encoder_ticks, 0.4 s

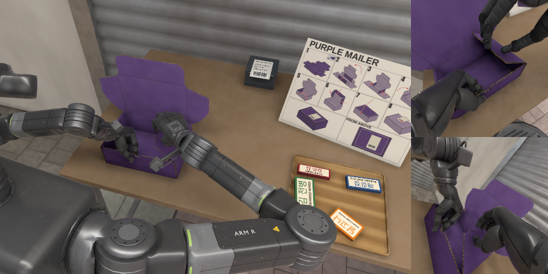R joints 74 59 -82 126 38 -23 39, 453 -65 924, 33 43 -84, 52 66 54, 22, tips 15 32 122, 21 68 125, 4 70 125, -12 73 121, -27 75 109. L joints 59 33 -67 124 42 -84 82, 406 21 840, -17 -31 -93, -98 7 16, 0, tips 17 -40 124, 21 -52 125, 5 -52 124, -12 -50 120, -28 -50 110. Torso joints 238. Base. Camera -135 -420 1651, 64 23 -74, 35 -94 1
2887,2723,1112,3484,2483,1789,2497,22,15,32,122,21,68,125,4,70,125,-12,73,121,-27,75,109,2722,2428,1290,3455,2526,1089,2977,0,17,-40,124,21,-52,125,5,-52,124,-12,-50,120,-28,-50,110,238,0,0,2048

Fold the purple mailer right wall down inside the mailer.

2913,2738,1081,3506,2524,1705,2489,34,15,19,125,21,70,126,4,71,125,-12,71,121,-27,73,109,2718,2427,1285,3449,2526,1091,2974,0,20,-76,104,19,-27,111,5,-47,122,-12,-48,120,-28,-50,110,237,0,0,2048
